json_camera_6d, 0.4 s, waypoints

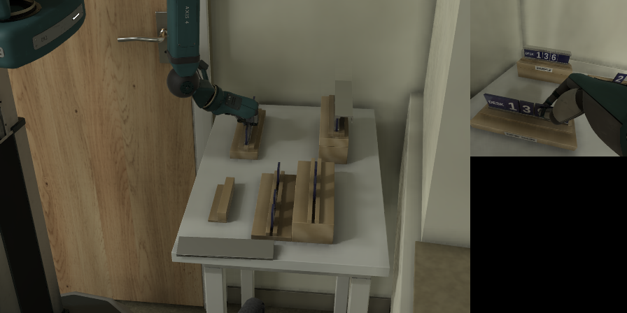R 36 -88 1705, 22 42 88, 95 11 -29, 0, tips 16 36 124, 17 51 125, 6 45 63. Camera 884, -2 -85 -52
{"arm": {"position": [0.036, -0.088, 1.705], "rotation": [0.218, -0.900, 0.376, 0.952, 0.111, -0.287], "gripper": 0.000, "thumb": [0.016, 0.036, 0.124], "index": [0.017, 0.051, 0.125], "middle": [0.006, 0.045, 0.063]}}

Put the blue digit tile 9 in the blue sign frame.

{"arm": {"position": [0.035, -0.084, 1.708], "rotation": [0.215, -0.919, 0.331, 0.942, 0.105, -0.319], "gripper": 0.000, "thumb": [0.017, 0.046, 0.121], "index": [0.018, 0.043, 0.122], "middle": [0.006, 0.045, 0.062]}}
